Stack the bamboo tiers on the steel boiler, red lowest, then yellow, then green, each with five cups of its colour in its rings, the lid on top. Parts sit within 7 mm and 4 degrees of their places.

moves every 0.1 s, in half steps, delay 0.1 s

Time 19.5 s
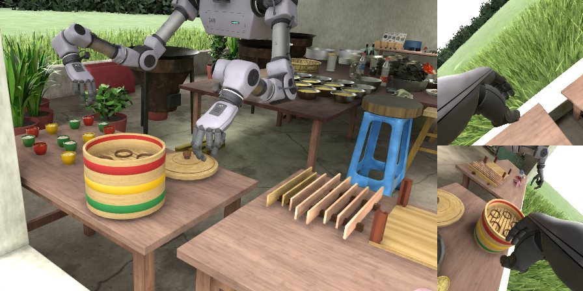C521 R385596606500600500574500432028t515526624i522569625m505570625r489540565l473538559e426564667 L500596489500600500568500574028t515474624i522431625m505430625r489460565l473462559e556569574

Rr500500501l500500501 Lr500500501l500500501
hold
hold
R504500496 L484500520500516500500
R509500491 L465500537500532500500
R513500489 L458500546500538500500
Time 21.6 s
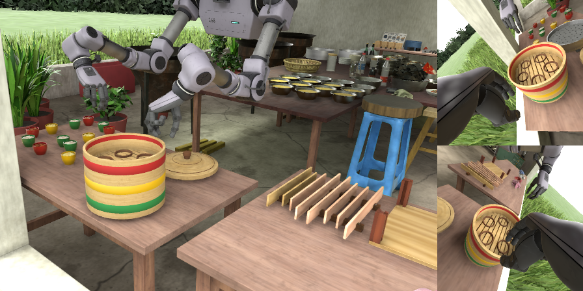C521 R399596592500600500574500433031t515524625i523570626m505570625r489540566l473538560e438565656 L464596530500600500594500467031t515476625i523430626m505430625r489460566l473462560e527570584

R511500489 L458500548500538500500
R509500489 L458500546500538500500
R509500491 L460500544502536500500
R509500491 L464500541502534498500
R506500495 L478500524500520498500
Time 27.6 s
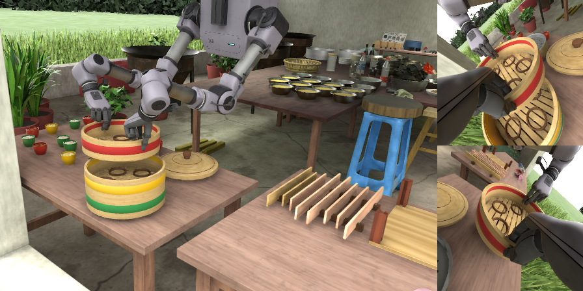C521 R395622623500600500566500425002t515538624i521556626m505556625r488542556l472539551e440588689 L439622573500600500566500425003t515459624i521442625m505441625r488458556l472460551e504588615

B452457450
R500500500 B453458451
B457461454
B462465459
B470472467
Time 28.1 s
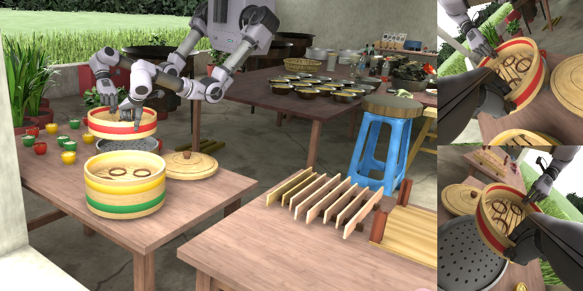C521 R390623675500600500553500415002t515538624i521556626m505556625r488542556l472539551e445588728 L426622619500600500553500415003t515459624i521442625m505441625r488457556l472460551e497588645

B478479476
B487488486
hold
hold
hold
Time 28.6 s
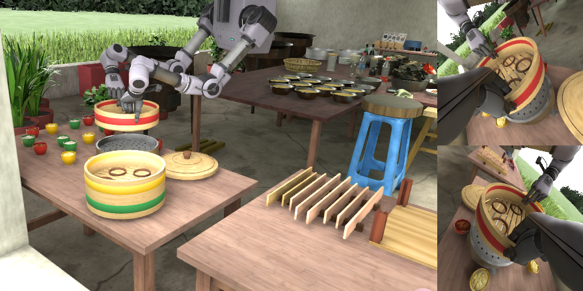C521 R391623699500600500546500411002t515538624i521556626m505556625r488542556l472539551e450588747 L422623640500600500547500412003t515459624i521442625m505441625r488457556l472460551e495588660

hold
hold
hold
hold
R498526500 L500526500
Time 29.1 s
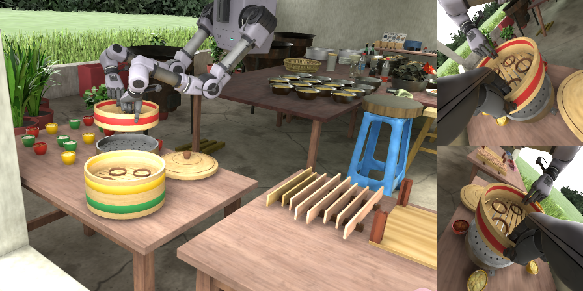C521 R391623699500600500546500411002t515538624i521556626m505556625r488542556l472539551e449588747 L422622639500600500547500412003t515459624i521442625m505441625r488457556l472460551e495588660

R498554500 L498554500
R500576502502500498500 L500576502502500498500
R498582502 L498580500
R496574500502500500500 L498574500502498498500
R498560500 L498562500
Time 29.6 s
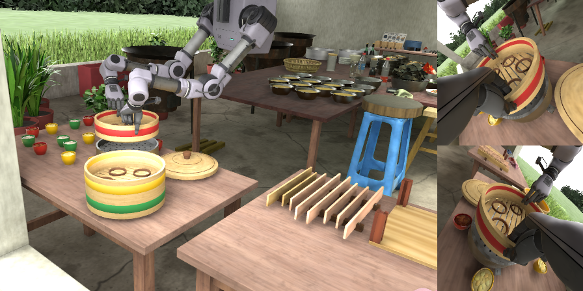C521 R391639699502600501546500411002t515538624i521556626m505556625r488542556l472539551e449588748 L422639640501600501546500411003t515460624i521442625m505442625r488457556l472460551e496588660

R498540500 L498542498
R498524500500500500500 L500524498
R498514500t506532484i498478490m500487493r500501500l500501500 L500514500
R498512500 L500512500t507470484
hold
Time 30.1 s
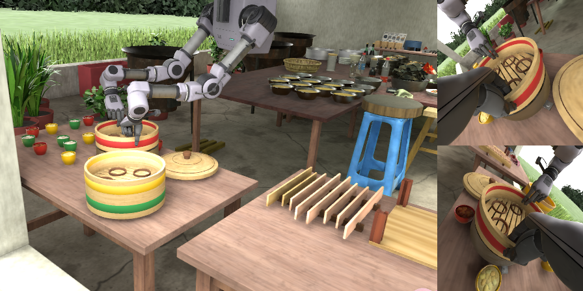C521 R391647699502600501546500411002t515538624i521556626m505556625r488542556l472540551e448587747 L422648640501600501547500412003t515460624i521442625m505442625r488457556l472460551e495588659

hold
hold
R500502498t503517494i499488496m500493497 L500502498t503484494i499509497m500509496
R500506498t500499500i500499500m500499500 L500504498t500500501i500501500m500501500
Ri500501500m500501500 Lt500501500i500499500m500499500
